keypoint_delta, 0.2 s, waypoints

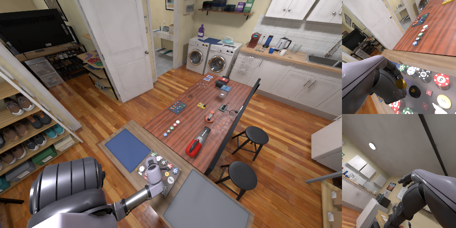R 263 569 -213, 76 47 45, 41 -88 24, 96, tips 15 -12 123, 26 105 124, 5 106 125, -16 106 122, -40 102 103. L -113 851 270, 0 100 0, 35 0 -94, 24, tips 15 -27 124, 22 -65 125, 5 -66 125, -12 -42 56, -28 -40 51. Base. Head 59 48. Camera 998, 0 75 67, 100 0 0

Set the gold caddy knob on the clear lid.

R500500500500500500500500500t500500500i500500500r500500500 L518505493495500513505501485t502477492i499513496m500512495r500500500l500501501 B500500500 E499500
